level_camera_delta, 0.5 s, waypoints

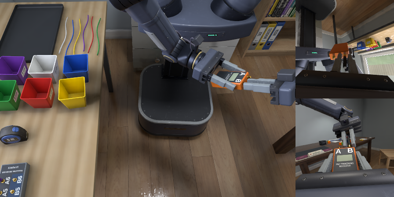R 282 545 435, 80 -6 -60, -60 0 -80, 60. L 306 520 396, -67 55 50, -69 -20 -70, 16. Camera 733, 2 83 55, 100 -2 0

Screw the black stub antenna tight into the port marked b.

R500500500500500500490 L500500500561450455500
